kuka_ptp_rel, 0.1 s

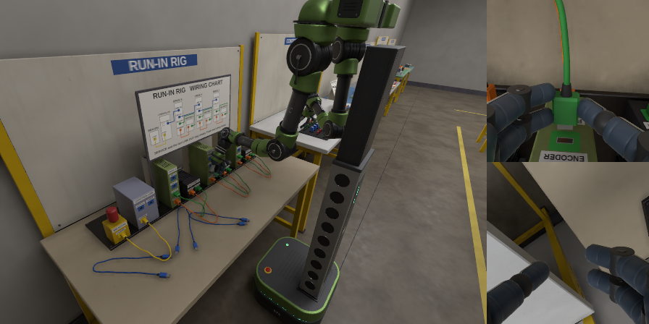R joints 42 -15 125 -20 -86 -101, 345 -449 244, 41 8 -91, 41 88 26, 30, tips 0 -24 146, 12 23 146, -12 23 147. L joints -8 4 83 -39 -85 -79, 509 228 104, 13 -4 -99, 4 100 -3, 17, tips 0 16 145, 12 -18 146, -12 -18 146. Torso joints 817. Base. Camera -266 1067 843, 50 -71 -50, -80 -60 5

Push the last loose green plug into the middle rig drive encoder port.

R: GRIP(29.9)
L: PTP_REL {A1 -0.02, A2 0.73, A3 -0.80, A4 -0.08, A5 -0.05, A6 -0.31}
L: GRIP(1.8)
